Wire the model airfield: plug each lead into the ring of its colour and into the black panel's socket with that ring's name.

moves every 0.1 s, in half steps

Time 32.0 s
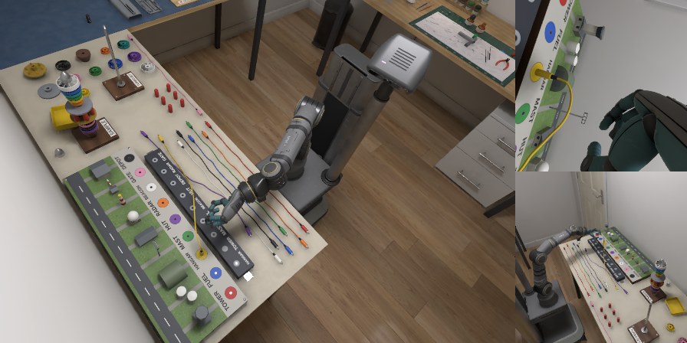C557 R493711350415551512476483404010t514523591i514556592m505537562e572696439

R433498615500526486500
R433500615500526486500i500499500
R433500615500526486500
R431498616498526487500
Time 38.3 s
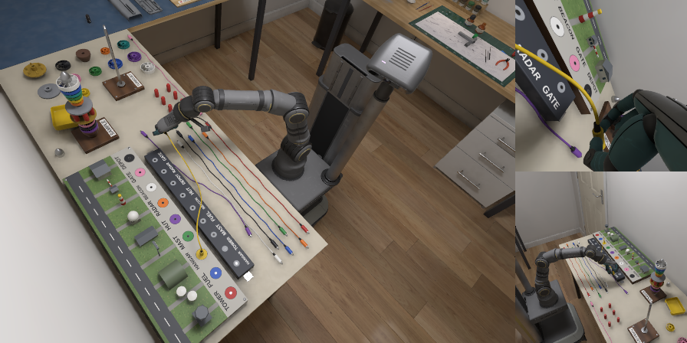C557 R453721425473590534417496445002t515529590i515549592m506537554e560698443

R559426419462506480500i501494497m500500499
R568452408463506481500t501506497
R571474402466506482500t501507496i501493496m500501499
R575490396469504482500t501506497
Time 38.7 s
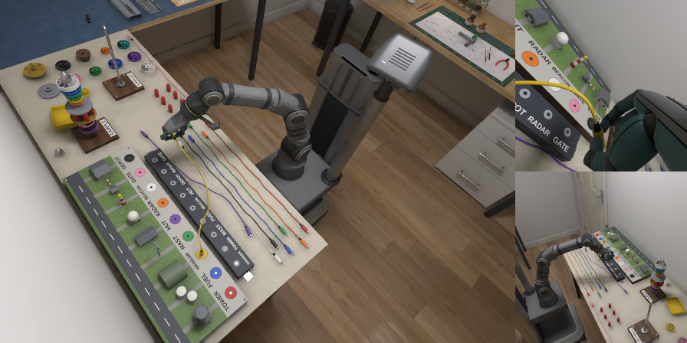C557 R464711409485598513414493449002t515529590i515549592m506538553e560698442

R575498396469504482500t501507497
R577500395469504482500t501508496i502492495
R575500396469504482500i502492496
R575500396469504482500i502491496
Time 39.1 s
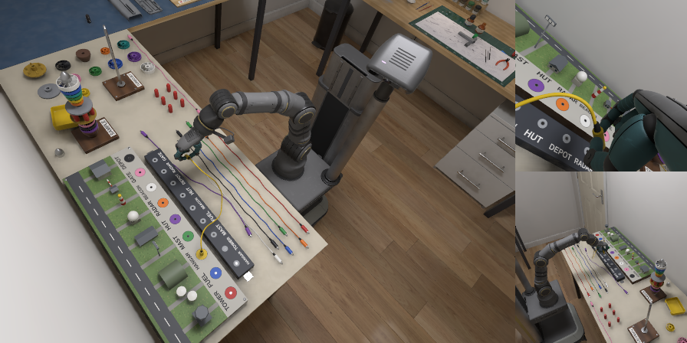C557 R478710390495600495412493453002t515529590i516549592m506538553e565697442

R575502396469504482500
R575500396468506485500
R577500395468506485500
R577500395468504485500
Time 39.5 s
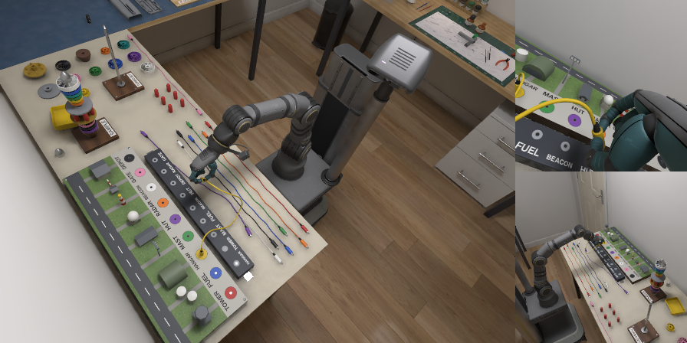C557 R490711373503598478410493456002t514529590i517549592m506538553e568696443

R576500398469504482500
R576502398469504482500
R575502396469504482500
R577504395467504484500
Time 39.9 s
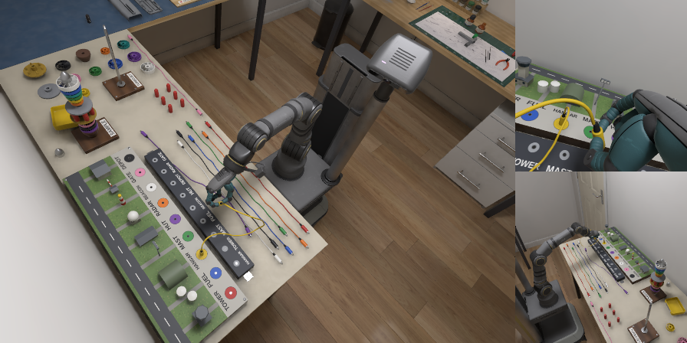C557 R506711352512590458408494461002t514529590i517549592m506538553e570696442

R575506396467506484500
R569518398466506482500
R558534403463506481500
R533560417462506480500
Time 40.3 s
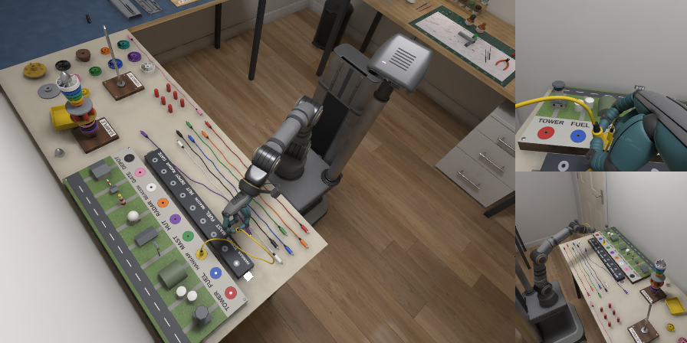C557 R518713333519578440406496465002t514529590i517549592m506538553e571696439

R514578435462506480500
R498584453467504484500
R492580467472504487500
R492568481483504492500t501506498i500494496
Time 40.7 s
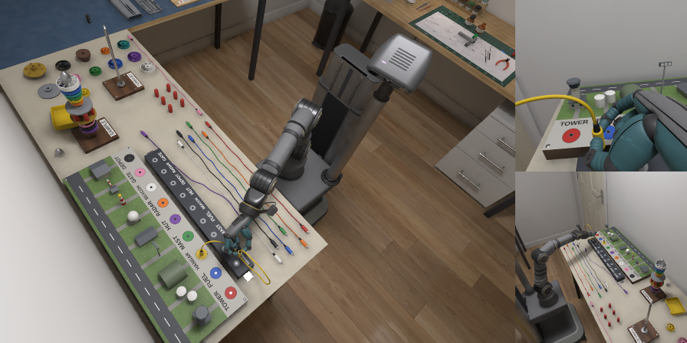C557 R520726323525562425405499468002t514529590i517549592m506538553e570697437

R494552492489502495500t501503499i500496498
R496530498m500500501
R497514499t500504499
R498504501t500504498
